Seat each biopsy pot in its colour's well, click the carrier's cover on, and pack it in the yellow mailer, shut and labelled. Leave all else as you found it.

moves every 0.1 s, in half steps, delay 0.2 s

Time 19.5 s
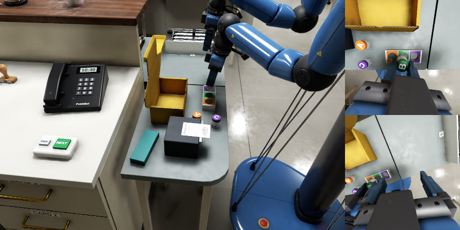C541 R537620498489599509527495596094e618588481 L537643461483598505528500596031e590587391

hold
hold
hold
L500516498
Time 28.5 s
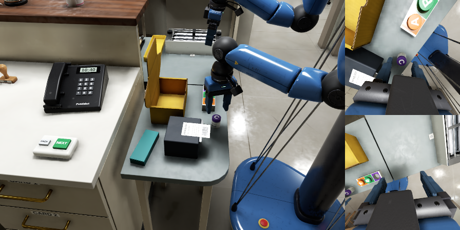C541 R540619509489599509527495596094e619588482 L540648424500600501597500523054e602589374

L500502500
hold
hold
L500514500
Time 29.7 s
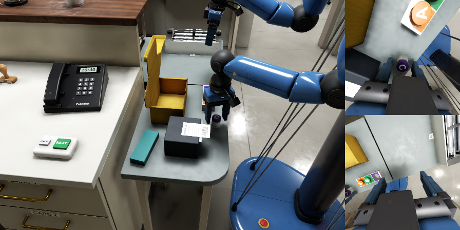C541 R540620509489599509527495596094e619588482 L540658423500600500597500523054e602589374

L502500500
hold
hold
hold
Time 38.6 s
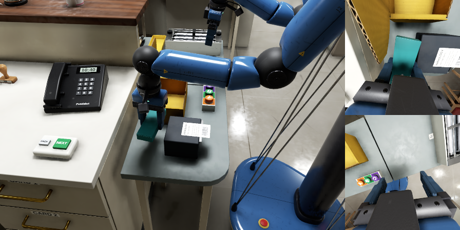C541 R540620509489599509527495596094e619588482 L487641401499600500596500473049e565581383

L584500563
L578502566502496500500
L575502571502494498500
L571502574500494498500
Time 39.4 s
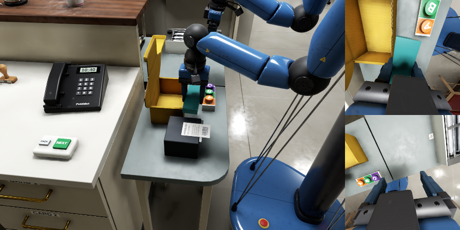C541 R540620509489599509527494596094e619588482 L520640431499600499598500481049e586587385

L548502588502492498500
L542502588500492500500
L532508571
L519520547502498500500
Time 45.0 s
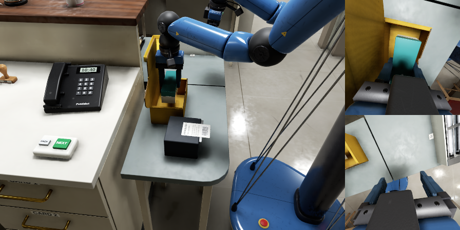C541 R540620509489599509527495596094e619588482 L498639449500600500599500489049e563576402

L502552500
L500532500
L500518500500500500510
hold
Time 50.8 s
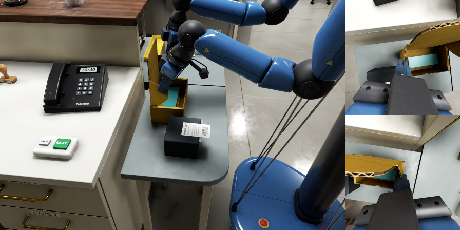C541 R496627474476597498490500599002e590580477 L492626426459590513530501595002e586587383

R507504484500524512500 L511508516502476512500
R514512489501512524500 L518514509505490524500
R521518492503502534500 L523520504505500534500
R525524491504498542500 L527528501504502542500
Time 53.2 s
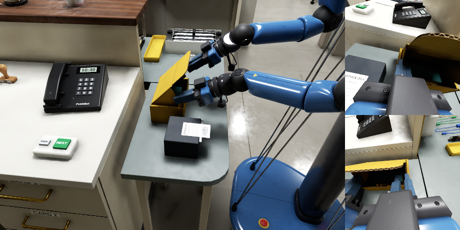C541 R518625466421561506499489599016e643588483 L503639428409540509509497600002e607588368

R506422460543448479528
R486436460545448479500
R470452463547448479500
R452468464547448479500
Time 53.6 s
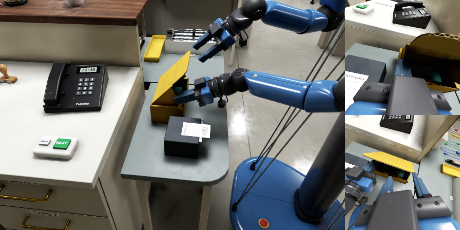C541 R523609459428569499467466588056e639588482 L503639428409540509509497600002e607588368

R436482466545448479500
R422498466543450479500
R419508471541454482500
R437510482534462485500
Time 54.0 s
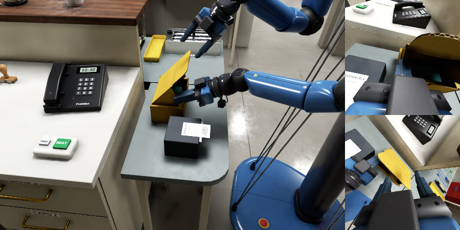C541 R511602450441581500428448547066e611587473 L503639428409540509509497600002e607588368

R464508491524470489500
R487506496515480493500
R498504500509490496500
R500502500504496499500
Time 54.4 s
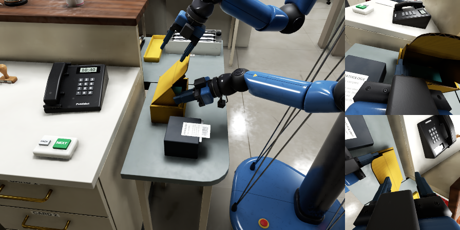C541 R500604446449586504415449516066e599583468 L503639428409540509509497600002e607588368

R500500500
hold
R500500500500500500500
R502500502
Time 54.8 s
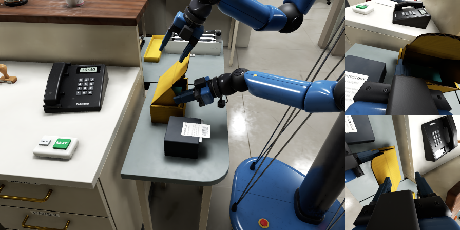C541 R499604446450587505414450509066e598583468 L503639428409540509509497600002e607588368

R509506506
R518514511
R528524507500502500500
R533532500
R528540497
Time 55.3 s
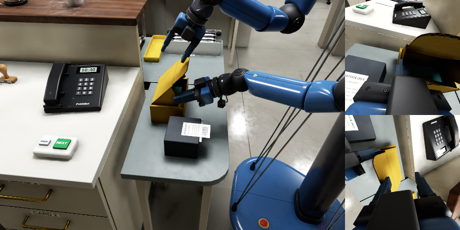C541 R502606448451587506414450509066e603584470 L503639428409540509509497600002e607588368

R522546498
R512546498
R504542499
R498530500
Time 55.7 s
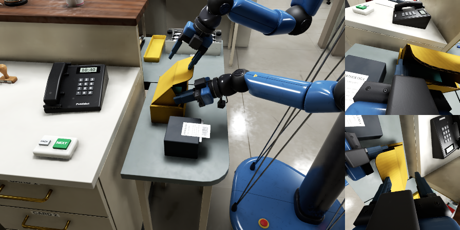C541 R507613447450587506414450510066e608586471 L503639428409540509509497600002e607588368

R496520501 L500502500500500498510
R496510501
hold
hold
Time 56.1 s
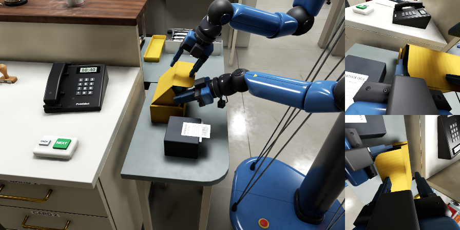C541 R508620447451587506414450510066e610586472 L503639428409540509509497600002e607588368

hold
hold
L500498500
L516492497500500498500
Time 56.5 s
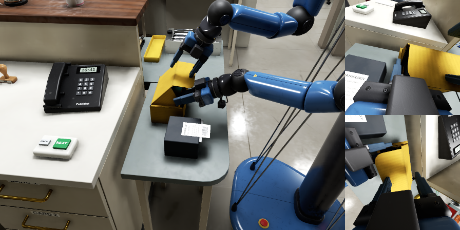C541 R508620447451587506414451510066e610586472 L503639428409540509509497600012e607588368

L529488490501502496488
R498502500 L519496474504508489500
L501506461505514483500
L482508469507516482500
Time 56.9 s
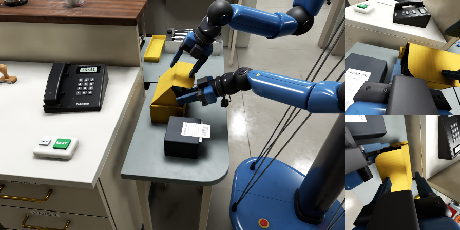C541 R508620447451587506414451510066e610586472 L507637427410543511510496599012e611587364

L468504484507514482500
L464502493507514482500
L459502498506516480500
L453502501508518480500
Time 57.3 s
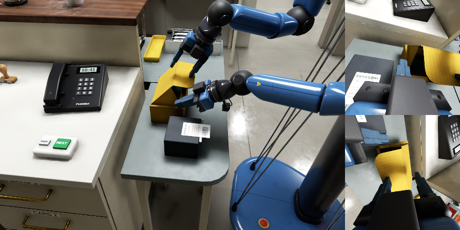C541 R508620447451587506414450510066e610586472 L502639421419554522520489597000e614587367

L452502503508518480500
L452502505508518478500
L438504516511524471500
L420508528513530463500
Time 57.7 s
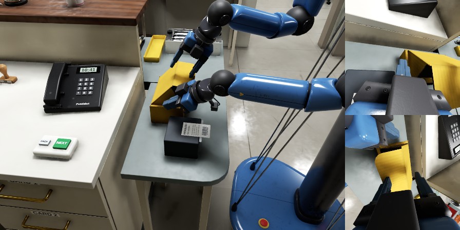C541 R508620447451587506414451510066e610586472 L492639421431563536530480593000e604589374

L415508543515532462500
L428514557514528467500
L456524566508518478500
L487532570504510489500
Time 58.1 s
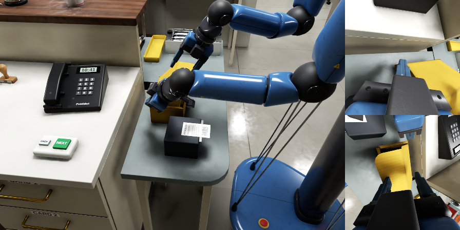C541 R508620447451587506414450510066e610586472 L475641428459573555542461582000e573584381

L512532553
L525520532500500498500
R498506500 L527510513
R496514501 L521502502
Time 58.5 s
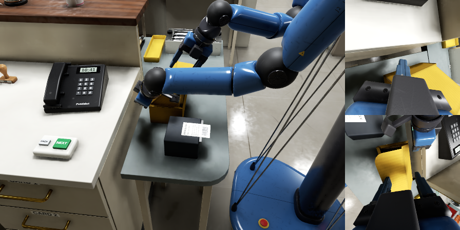C541 R508620447451587506414450510066e610586472 L473647441469574560544456578000e566581385

R490522502 L512500498
R484528501 L508502498
R480530502
R478528502500500502481
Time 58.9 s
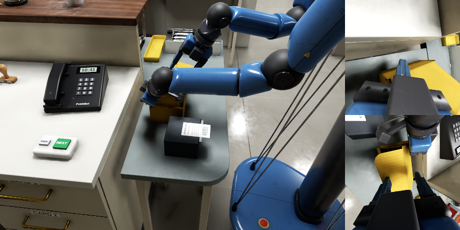C541 R507623447451587506414451510066e610586472 L476647442468574559543456578000e568583385

R484528501
R490530500
R494524499
R492512502
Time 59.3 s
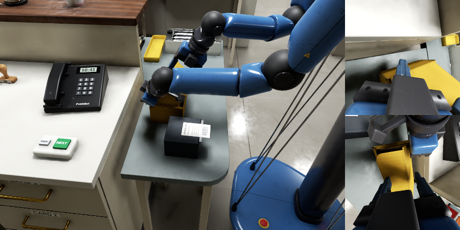C541 R504629448451587506414451510066e607586471 L476647442468574559543456578000e569583385

R494506501
R498504500500500500497
hold
hold
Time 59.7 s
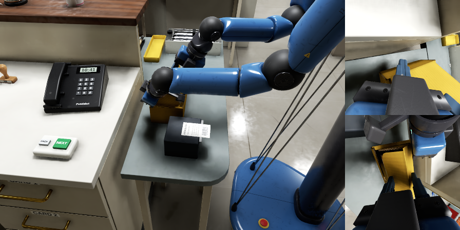C541 R502633448450587506414450510048e607586471 L476647442468574559543456578000e569583385

R500510500498500492500
R500520500499500484500 L504504499
R500522500497500476500
R504522499496500470500
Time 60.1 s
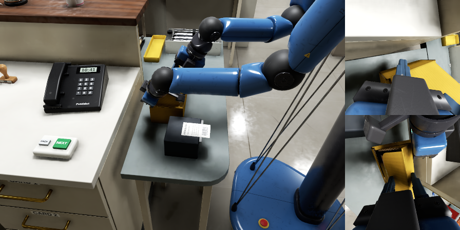C541 R502633448452588506413452510045e606585471 L477647442468574559543456578000e569583385

R506520501496498470500
R508518500497498474500
R508516500497500476500
R510518500498500478526 L502502498498502500500
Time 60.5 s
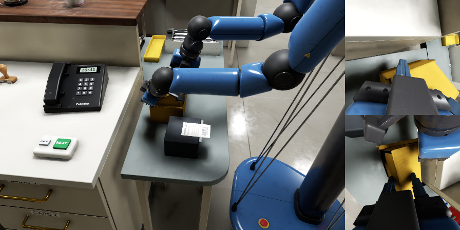C541 R503637448469595503405469511046e597582469 L477647442468574559543456578000e569583385

R508522500499500484500 L491488485490506510500
R508524500500500488500 L484472469482510522530
R508522500499500486500 L493462454474514532500
R506518499499500484500 L514464446468516537500
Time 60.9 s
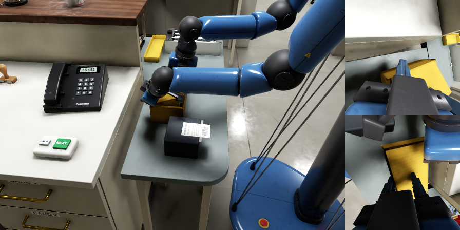C541 R505641447483599502402483511046e591580468 L475645440466575557548462579000e571583384

R502512500499500486500 L545472446466516537500
R504512499498500490500 L574482449465516537500
R504512499498500492500 L588490450465516537500
R502512500499500494500 L592492451464516536500
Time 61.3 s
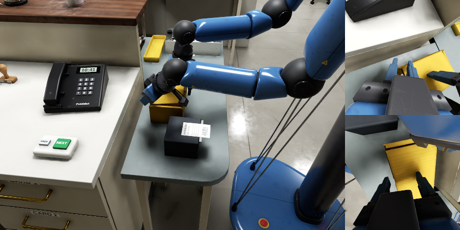C541 R506644447493600501401493511072e586577468 L481639428452576543563496577030e590588378

R502508500 L592496451464518534500
R500502500500502500500 L590498452462518534500
R498480500498510509500 L590500452460518534500
R492454500494520522460 L592502451460518534500
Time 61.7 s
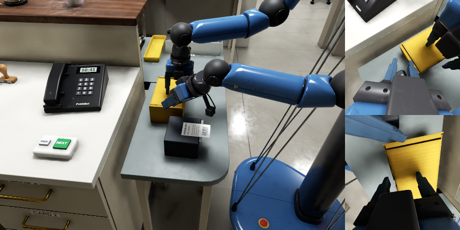C541 R506646447496600500401496512072e585577467 L502637417437571530569534564030e616587369

R481436498489530529460 L589504454461518532500
R475434495487538529460 L585506457461518530500
R466450503488544521460 L580508460461518528500
R460470512488544511460 L572510462462516526500
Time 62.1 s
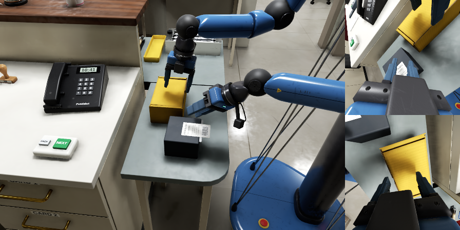C541 R503635447479598497406481530062e593581469 L521637407423561520563567539030e634580354

R459486530489544496467 L560512464464516523500
R466504558494546479500 L547514468464516523500
R477514572498544470500 L526516477470512522500
R486516566500534469500 L494518489478508514500
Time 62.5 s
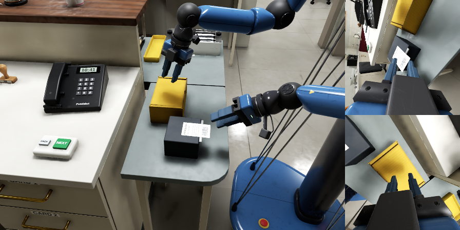C541 R495630452475597497423482561022e586577470 L537640399415551514552585510030e633573335

R493514550499524476500 L475516499487504509500
R498512531499514486500 L478510500494502503500
R501508514 L488504500498502500500
R500504502500500498500 L494500499
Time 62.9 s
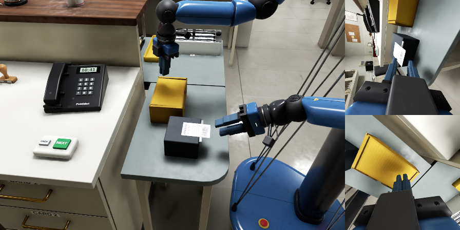C541 R492633464495600500437497578005e574570473 L535643396411544512544590495030e633575340

R500500498
hold
hold
L489506504
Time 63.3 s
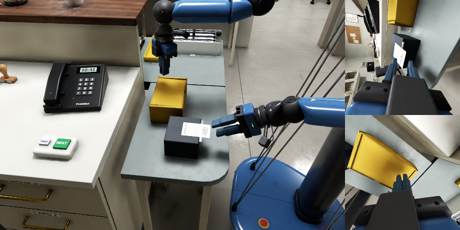C541 R492634465497600500438498578005e573569473 L534643396411544513544590494030e634575341

L474512505500502500500
L471512506
L476510505
L482506503
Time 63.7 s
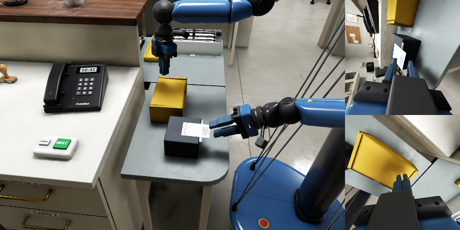C541 R492634465497600500437498578005e573570473 L531645397411544513544590494030e635577346

L488504500
L494502499
hold
hold
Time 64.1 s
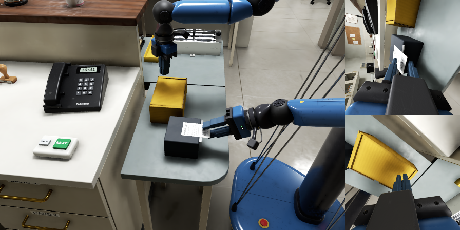C541 R492634465497600500437498578005e573570473 L527647398411544514544590494030e635578351

L500500500500500502470
L500500500
hold
hold
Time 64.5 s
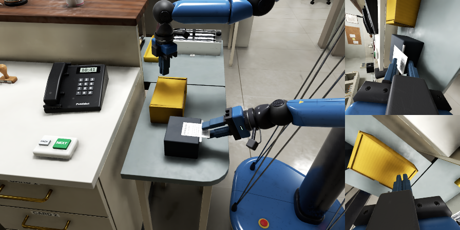C541 R492634465497600500437498578005e573570473 L527647398411544514543590494030e635579351

hold
hold
L502512500
L506496499
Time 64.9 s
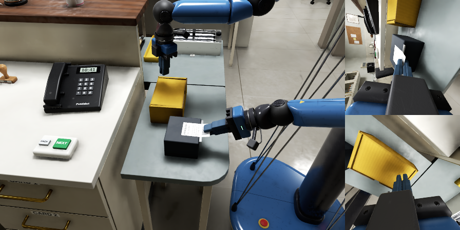C541 R492634465497600500437498578005e573569473 L527645398410542514542591494000e635578351

L512478500
L514450499499500496500
L512436500
L503436514
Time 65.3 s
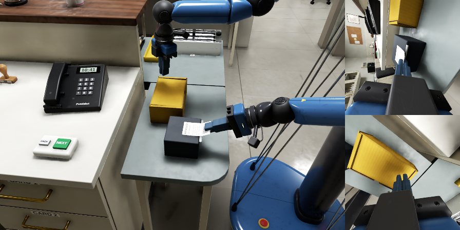C541 R492634465497600500437498578005e573570473 L528642398411544514543590494000e637576347

L490444533500498498500
L471466559
L455486580500498498500
L449496592500498498500
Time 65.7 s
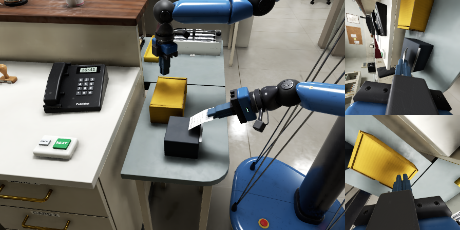C541 R492634465497600500437498578005e573570473 L528630401411545513544589494000e636575343

L449500595500498498500
L449502595500498498500
L449504595
L449506594
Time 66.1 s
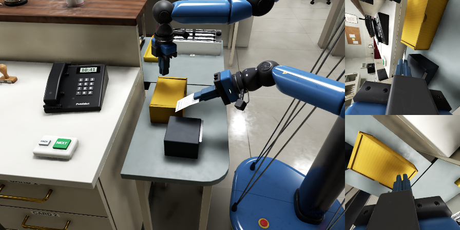C541 R492634465497600500437498578005e573570473 L516628423412546511546589494000e614586357

L451510591
L460510575
L470508555
L482504534
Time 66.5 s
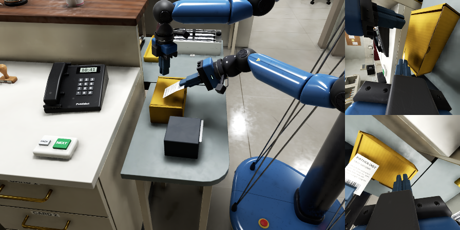C541 R492634465497600500437498578005e573570473 L506630441412546511546589494000e604589370

L492502520
L498500509
hold
hold
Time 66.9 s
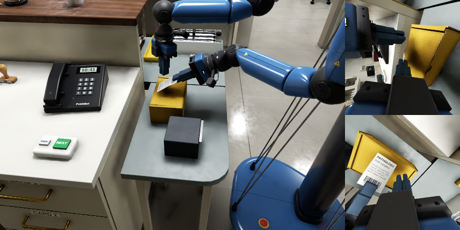C541 R492634465497600500437498578005e573570473 L501631450412546511546589494000e598589379

L500514500500498498500
R500502498 L502526502
R496506480 L506528501
R492512459 L510526500
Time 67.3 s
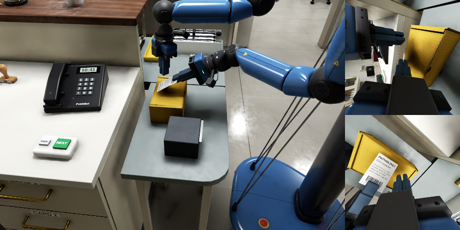C541 R492634465497600500437498578005e573570473 L501632450412547510547588494000e597589379

R489522445 L512526498
R489530441502502500500 L510526498
R494536456 L506520499
R496536478 L504514501
